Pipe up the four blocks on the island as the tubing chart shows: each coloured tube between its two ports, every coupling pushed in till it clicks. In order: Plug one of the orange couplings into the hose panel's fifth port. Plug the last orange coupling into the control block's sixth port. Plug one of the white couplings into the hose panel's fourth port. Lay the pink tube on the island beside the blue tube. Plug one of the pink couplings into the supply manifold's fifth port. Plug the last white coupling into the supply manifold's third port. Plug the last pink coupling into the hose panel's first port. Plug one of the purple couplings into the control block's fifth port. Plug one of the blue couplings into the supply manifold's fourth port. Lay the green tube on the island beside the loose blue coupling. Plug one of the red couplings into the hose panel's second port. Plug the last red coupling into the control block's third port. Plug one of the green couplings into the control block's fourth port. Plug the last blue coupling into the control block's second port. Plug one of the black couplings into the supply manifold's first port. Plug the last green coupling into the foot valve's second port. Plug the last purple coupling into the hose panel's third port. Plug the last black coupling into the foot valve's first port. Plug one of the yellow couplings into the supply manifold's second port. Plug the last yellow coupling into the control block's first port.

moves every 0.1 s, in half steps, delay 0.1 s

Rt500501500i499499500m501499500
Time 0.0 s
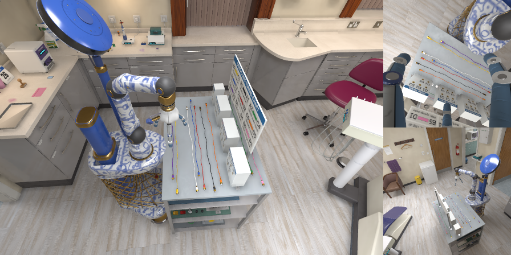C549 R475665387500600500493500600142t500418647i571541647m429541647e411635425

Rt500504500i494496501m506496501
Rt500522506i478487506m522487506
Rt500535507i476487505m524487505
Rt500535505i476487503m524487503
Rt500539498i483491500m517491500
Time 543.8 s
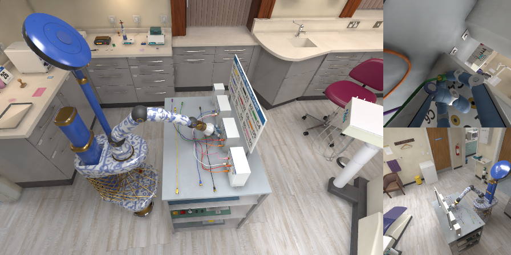C549 R549753455578560514559420512017t500528601i509502643m489494642e428682430

R483500497
hold
R496504500i484493489m516500490
Ri485493489
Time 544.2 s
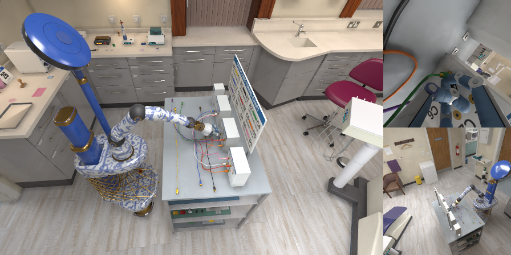C549 R547753455579560514559420512010t500528601i504504642m495499640e426681431

Rt500500501i502500503m498506505
Ri511504504m490509506
Ri510504504
Rm490507503
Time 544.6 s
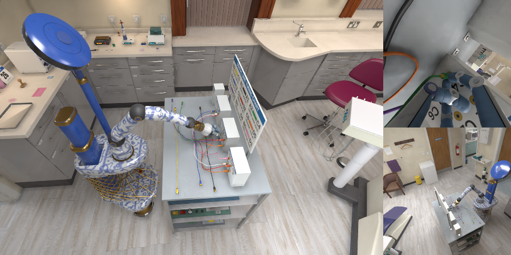C549 R547753455579560514559420512018t500528602i510507645m491505645e426680431

Ri503501501m495503501
Rm499501500
Rt500500499m501500500
hold
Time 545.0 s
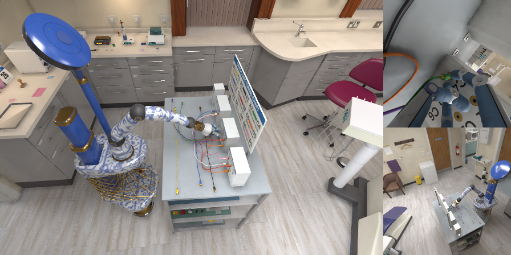C549 R547753455578560514559420512026t500528602i514508646m484509646e426681431

hold
hold
Rt500500501
hold
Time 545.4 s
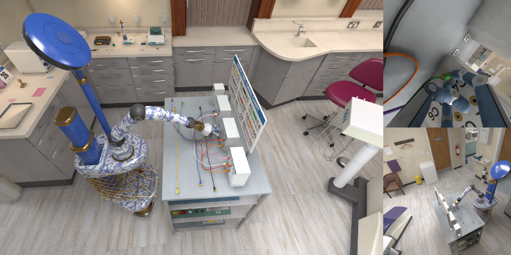C549 R547753455578560514559420512026t500528601i514508646m485509646e426681431

hold
R487478497500502500500
R473456491500504500500
R467444478501516502500
R470446466500530504500
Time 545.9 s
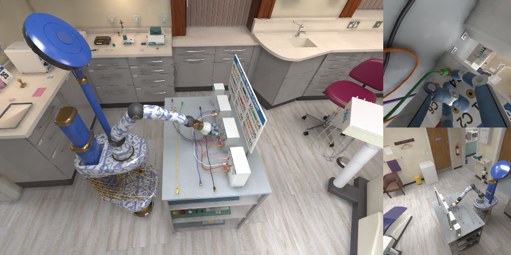C549 R544749454579560513559420511026t500528602i514508646m485509646e422678431

R473442460499536503500
R472442452499538503500e461480530
R473448444502540504500e469484518
R474456439499540503500
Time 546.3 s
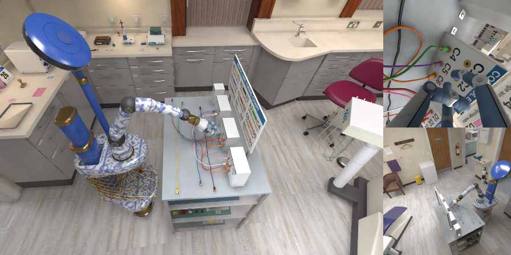C549 R538737445578562495562422496026t500528602i515508646m485509646e412672438

R474464435499540503500
R474474430500540504500
R475480427500540504500
R478486428501540502500
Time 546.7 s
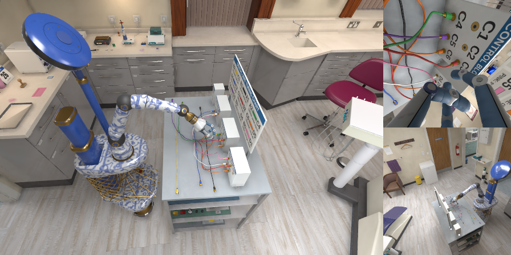C549 R531729429571564472560423476026t500528602i515508646m485509646e408670441

R476492425501540502500
R476498425500538504500
R478500424500538504500
R479500426501538502500
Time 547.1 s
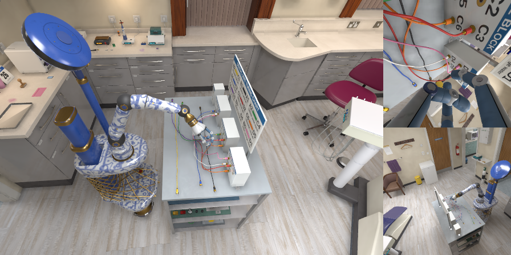C549 R527728415561566456553425461025t500528602i515508646m485509646e409671441

R479504426501540502500
R479510426501540502500
R480516427503538501500
R480522427503538501500
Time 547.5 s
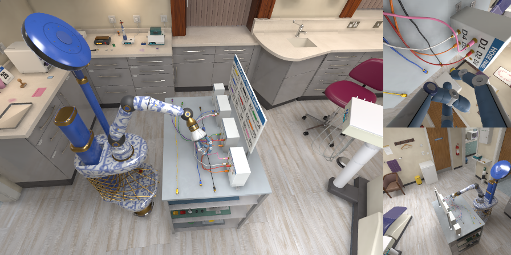C549 R521730396543567440539426445026t500528602i515508646m485509646e416674440

R482532431501538502500
R483542435501538502500
R484550441503538501500
R485558447503538501500
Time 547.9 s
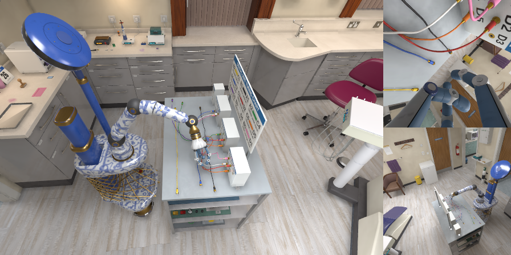C549 R518736383527569433525428436025t500528602i515508646m485509646e422678439

R487562451503534501500
R487564455503530501500
R490560467500518500500
R493554481
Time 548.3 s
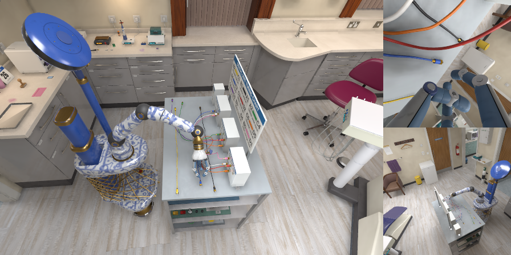C549 R514751371507571430507429430026t500528602i515508646m485509646e434688436

R496532493500500500500
R499510498
hold
hold
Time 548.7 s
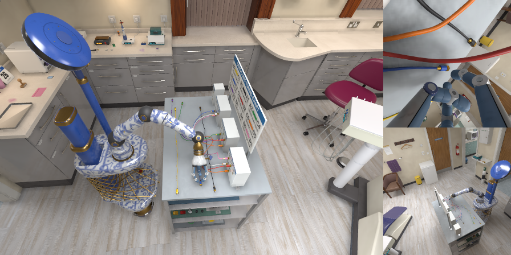C549 R513757370506571429506429430026t500528602i515508646m485509646e435689436

R506516499500502500500
R510534497
R508540498500502500500
R502530499
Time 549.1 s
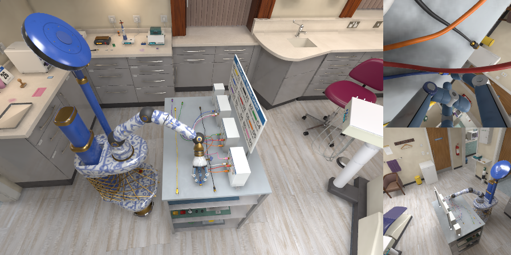C549 R514760369506571429506429430026t500528602i515508646m485509646e437691436

R500518500
hold
Ri502498500m500498500
Ri502496500m499497500
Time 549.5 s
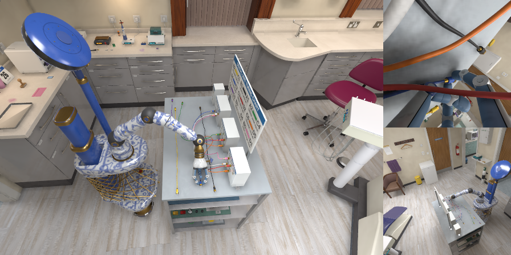C549 R515764369506570429505429430026t500528602i514510646m485510646e439692437

Ri492491499m508493500
Ri485488492m516488492
Rm515489492
Ri489490492m511490492
Ri490492494
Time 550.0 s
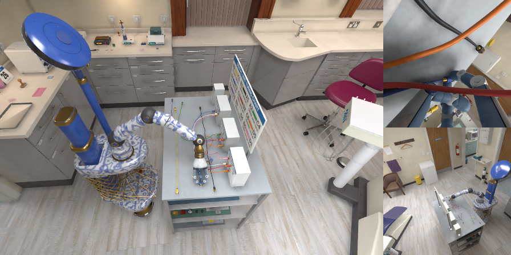C549 R515763369506570429505429430020t500528602i511507646m489507647e439692437

Rm509492494
Ri491492494
Ri491492495
Rt500500499
Ri492492495m508492495
hold
Rt500500501
Ri493492495m507491495
hold
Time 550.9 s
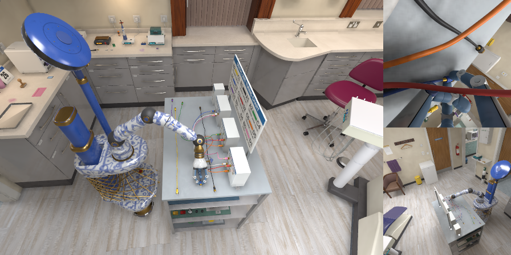C549 R515763369506570429505429430020t500528602i512506646m489506646e439692437

R502506504
R502504504i494492496m506491495
hold
Rt500500499m506493496
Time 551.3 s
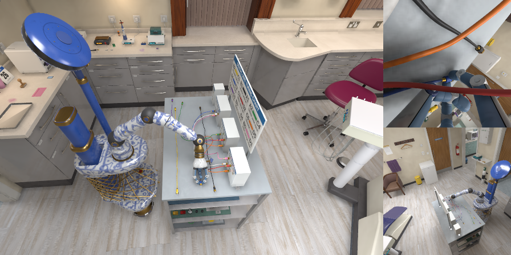C549 R515763369506570429505429430020t500528602i512505646m488505646e439692437

Rt500500498i495494497
hold
Ri487493494m511495496
Rt500500501i484493493m516493493
Ri485493493
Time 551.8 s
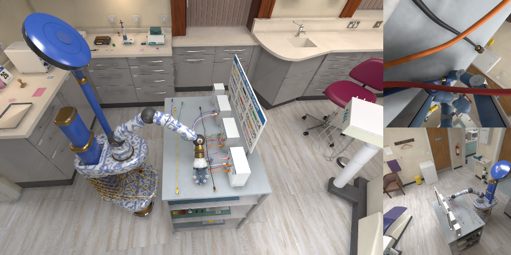C549 R515763369506570429505429430019t500528600i511505646m488505646e439692437

R500506500t500500502
Rm516493491
hold
hold
Rt500500498
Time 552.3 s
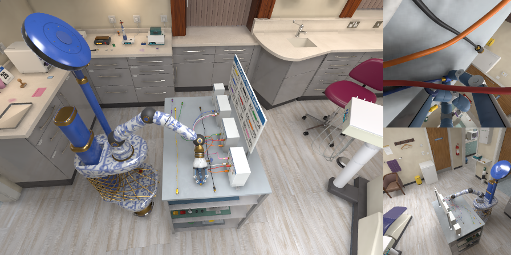C549 R515763369506570429505429430019t500528602i511504646m489504647e438692437

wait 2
R497482504
R490460512t500500501
R473456531t500500502i485497493m515497492
R455470553500498500500i485499494m515499493e452454521
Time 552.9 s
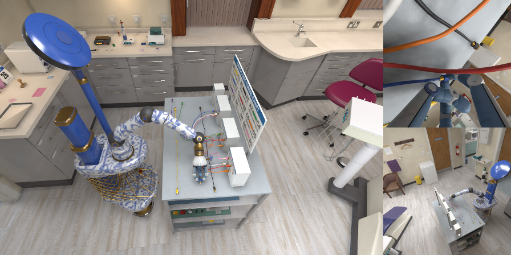C549 R513758371506571429505429430018t500528601i511500646m489501646e437690437

R448482561500490500500
R444488563501480502500i485499493
R445490565501470502500
R450488565501466502500
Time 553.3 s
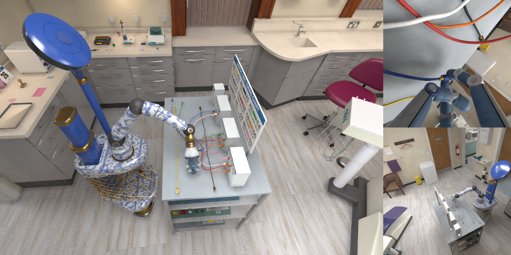C549 R502754384514570430513429431017t500528603i511500646m489501646e423679442

R455486567501464502500
R460484569501462502500
R467482570501462502500
R473480571501464502500
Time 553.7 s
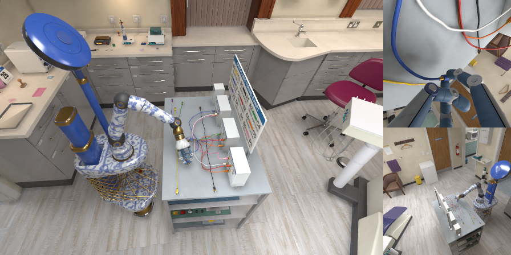C549 R493751398532570437532429437017t500528603i511500646m489501646e404669443

R482478571501464502500
R488478571503462501500
R499474570502462499500
R511472568500462500500
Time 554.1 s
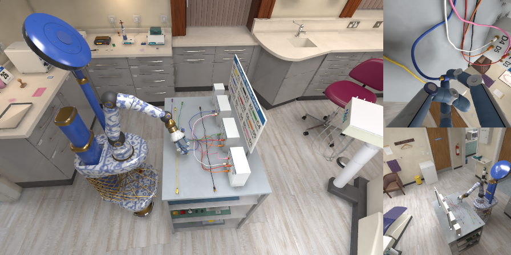C549 R490746414549570448548429449017t500528603i511500646m489501646e390665440

R527474560501462502500
R541472551501462502500
R555474540500462500500
R564476531502462499500
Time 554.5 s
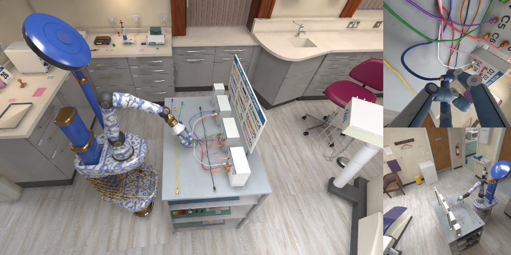C549 R497740427561571463561429464017t500528603i511500646m489501646e385664439

R569478522502462499500
R571476517502462499500
R571476514500462500500
R573478513499462498500
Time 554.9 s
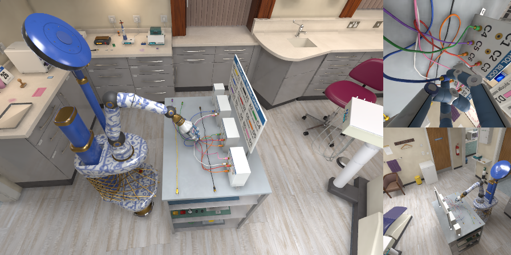C549 R511736433568571482569430482017t500528603i511500646m489501646e391665440

R574478515501460497500
R575478517502462499500
R575478517502472499500
R576482518502482499500
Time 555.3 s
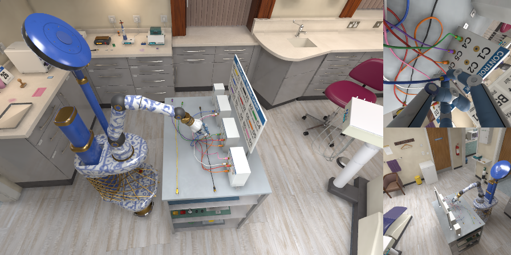C549 R527731437570571500571430501017t500528603i511500646m490501646e402668438

R570494515
R557504507
R535506503
hold
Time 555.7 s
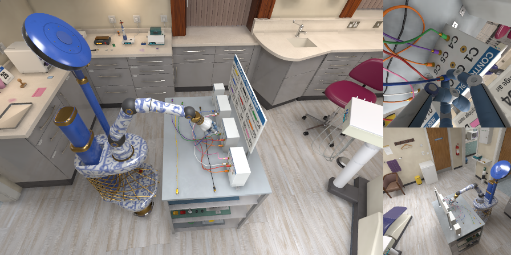C549 R541730440570571504571430505017t500528603i511500646m490502646e416674437

R500498500
hold
R500500500499498498500i492502498m507501498
Ri482498490m518496489
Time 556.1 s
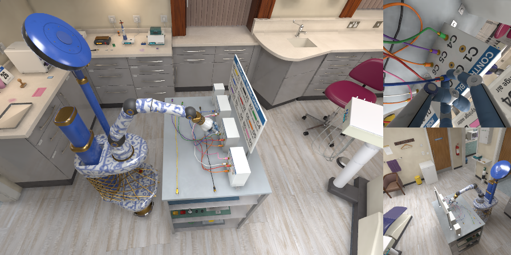C549 R541730440570571505571430505018t500528603i511500646m489502646e417674437

hold
Rt500500499m517495489
Rt500500498
Rt500500499m517497490
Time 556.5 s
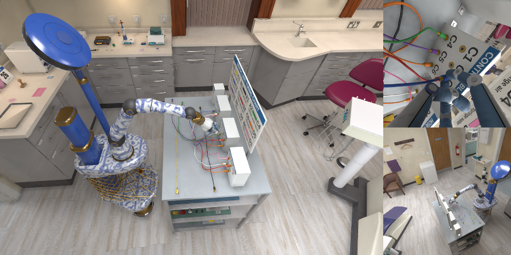C549 R541730440571571505570429505017t500528602i511499646m489501645e417674436

hold
hold
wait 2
R503518505500502496500t500500501
R506536513501504493500
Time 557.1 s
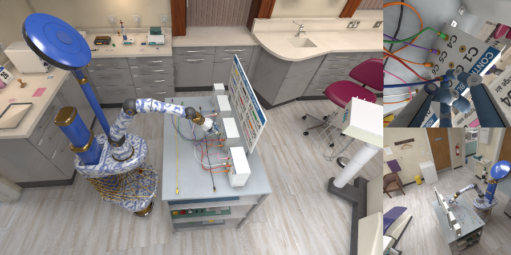C549 R541730440571570505570429505017t500528601i511499646m489501645e417674436

R512538514501504493500
R513530509t500500499
R513516505
R515504504
